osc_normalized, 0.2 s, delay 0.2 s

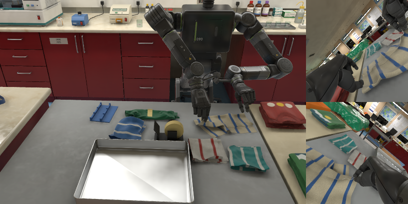R 596 -61 863, 8 10 -99, 98 15 9, 0, tips 9 42 124, 17 49 125, 6 45 63, -10 43 56, -22 42 51. L 496 145 854, 56 16 -81, -81 -11 -58, 22, tips 15 -21 124, 15 -73 125, 6 -44 74, -10 -40 66, -21 -39 59. Base. Camera 1567 -259 1520, -86 -3 -51, -3 100 0

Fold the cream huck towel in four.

[0.002, -0.035, 0.028, -0.003, 0.010, -0.082, 1.00, 0.000, 0.000, 0.000, 0.000, 0.000, 0.000, 0.000, 0.000, 0.000, 0.000, 0.000, 0.000, 0.000, 0.000, 0.000, 0.000, 0.000, 0.000, 0.000, 0.000, 0.000, 0.53, 0.000, 0.000, 0.000, 0.000, 0.000, 0.000, 0.000, 0.000, 0.000, 0.000, 0.000, 0.000, 0.000, 0.000, 0.000, 0.000, 0.000, 0.000]
